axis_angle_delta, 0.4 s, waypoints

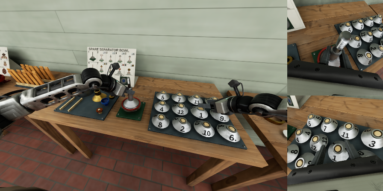R 555 -211 93, 62 45 -64, 59 -81 0, 57. L 512 187 136, 64 -41 -65, -54 -84 0, 27. Camera 124 20 445, 75 18 -63, 23 -97 0

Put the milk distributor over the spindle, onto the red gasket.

right position: 0.0 0.0 0.0
left position: 0.0 0.0 -0.2; rotation: -0.32 0.94 -0.10 0.1; gripper: 6.0
